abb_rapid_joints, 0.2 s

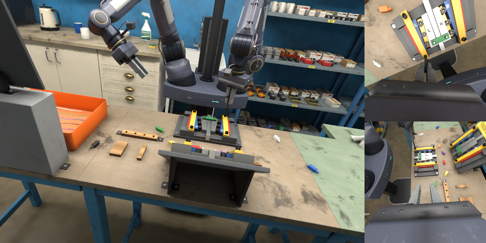R joints -9 23 -41 93 36 85 50, 431 -251 214, 0 71 -70, 100 1 0, 24. L joints -64 33 -51 115 7 51 162, 368 98 127, -3 2 -100, -51 -86 0, 6. Torso joints 579. Base. Camera 1174 -26 487, -85 -6 -52, -14 99 10
T_ROB_R: MoveAbsJ [-9.2,22.8,-40.7,93.1,36.0,85.3,50.5], vmax, fine, tool0;
T_ROB_R: g_MoveTo 23.8;
T_ROB_L: MoveAbsJ [-64.1,33.2,-50.7,114.6,6.8,51.3,161.7], vmax, fine, tool0;
T_ROB_L: g_MoveTo 5.5;
Set_torso [579.2];
Set_base [0.0,0.0,0.0];

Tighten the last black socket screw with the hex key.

T_ROB_L: MoveAbsJ [-64.9,34.4,-52.2,114.6,8.7,51.3,160.4], vmax, fine, tool0;
T_ROB_L: g_MoveTo 0.4;
